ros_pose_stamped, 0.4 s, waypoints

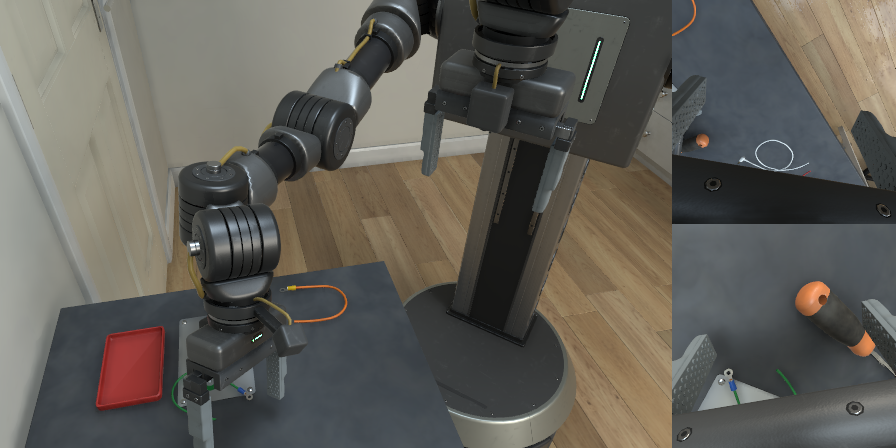R 771 -100 68, 30 18 -94, 95 -1 31, 110. L 525 49 304, 0 0 -100, 0 100 0, 110. Camera 989 161 603, -66 -42 -62, -54 84 1
right_pose: {position: {x: 0.7708, y: -0.0998, z: 0.0680}, orientation: {x: 0.690, y: 0.702, z: 0.172, w: 0.047}}
right_gripper: {position: 0.1100}
left_pose: {position: {x: 0.5255, y: 0.0487, z: 0.3039}, orientation: {x: 0.000, y: -1.000, z: 0.000, w: 0.000}}
left_gripper: {position: 0.1100}

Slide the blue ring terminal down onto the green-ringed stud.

right_pose: {position: {x: 0.7211, y: -0.1338, z: 0.0889}, orientation: {x: 0.705, y: 0.701, z: -0.073, w: 0.073}}
left_pose: {position: {x: 0.5252, y: 0.0484, z: 0.3037}, orientation: {x: 0.000, y: -1.000, z: 0.000, w: 0.000}}
